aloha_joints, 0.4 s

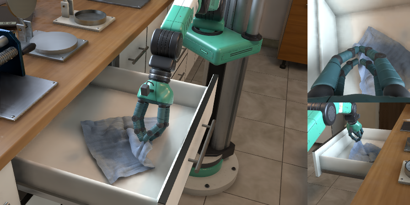R joints -37 64 42 0 44 96, 696 471 824, 41 30 -86, 52 -86 -5, 0, tips 18 -4 148, 18 6 149, -18 9 148, -18 -7 148. Torso joints 656. Camera 1143 1090 1433, -50 -67 -55, -82 57 5
[-0.638, 1.109, 0.727, -0.002, 0.776, 1.682, 0.00, 0.018, -0.004, 0.148, 0.018, 0.006, 0.149, -0.018, 0.009, 0.148, -0.018, -0.007, 0.148, 0.656]

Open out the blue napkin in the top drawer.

[-0.648, 1.040, 0.756, 0.087, 1.000, 1.655, 0.00, 0.018, 0.006, 0.144, 0.018, -0.010, 0.141, -0.018, -0.004, 0.142, -0.018, 0.006, 0.142, 0.656]
